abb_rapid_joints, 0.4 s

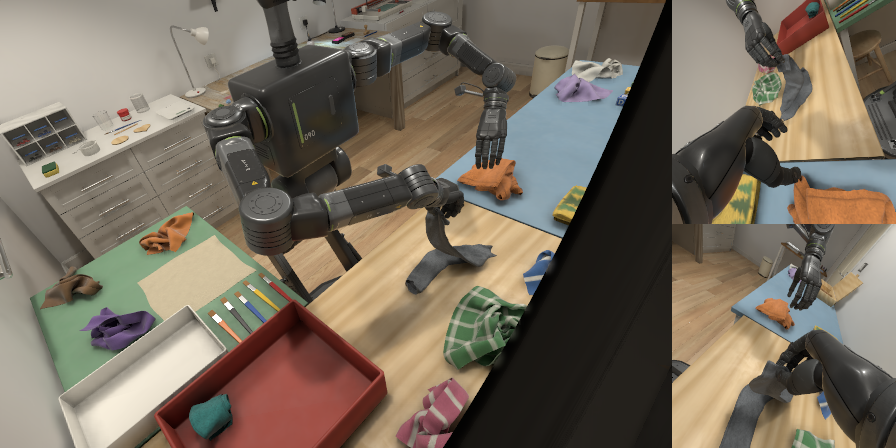R joints 82 24 -95 94 112 -44 -32, 388 70 975, -15 14 -98, -1 99 14, 0, tips 16 45 122, 21 59 125, 4 57 124, -13 54 122, -28 56 109. L joints 82 90 -97 110 121 -50 -63, 347 350 968, 3 -7 -100, -40 91 -7, 60, tips 15 -9 124, 21 -84 125, 4 -84 125, -13 -85 122, -28 -87 109. Torso joints 359. Base. Camera 843 -561 1619, -63 44 -64, 68 72 -17
T_ROB_R: MoveAbsJ [82.2,24.0,-95.4,94.0,112.0,-44.2,-32.2], vmax, fine, tool0;
T_ROB_R: g_MoveTo 0.0;
T_ROB_R: Set_thumb [16.5,45.0,122.0];
T_ROB_R: Set_index [21.3,59.4,125.3];
T_ROB_R: Set_middle [3.8,56.5,123.8];
T_ROB_R: Set_ring [-12.8,53.8,121.8];
T_ROB_R: Set_little [-28.0,55.7,109.2];
T_ROB_L: MoveAbsJ [81.5,89.6,-96.7,110.3,121.5,-50.1,-62.6], vmax, fine, tool0;
T_ROB_L: g_MoveTo 60.0;
T_ROB_L: Set_thumb [15.1,-9.1,124.2];
T_ROB_L: Set_index [21.0,-84.1,125.3];
T_ROB_L: Set_middle [3.9,-84.2,125.4];
T_ROB_L: Set_ring [-12.7,-85.3,121.9];
T_ROB_L: Set_little [-28.0,-86.9,109.0];
Set_torso [358.5];
Set_base [0.0,0.0,0.0];

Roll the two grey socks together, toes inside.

T_ROB_R: MoveAbsJ [81.8,18.8,-89.6,84.0,121.1,-49.7,-39.4], vmax, fine, tool0;
T_ROB_R: Set_thumb [16.9,52.4,118.9];
T_ROB_R: Set_index [20.4,51.7,122.6];
T_ROB_R: Set_middle [3.9,55.0,123.1];
T_ROB_R: Set_ring [-12.8,54.4,121.8];
T_ROB_R: Set_little [-27.9,56.4,109.2];
T_ROB_L: Set_thumb [15.1,-9.2,124.2];
T_ROB_L: Set_index [21.0,-83.9,125.3];
T_ROB_L: Set_middle [3.9,-84.1,125.4];
T_ROB_L: Set_ring [-12.7,-85.1,121.9];
T_ROB_L: Set_little [-28.0,-86.8,109.1];
Set_base [-0.1,0.0,0.0];
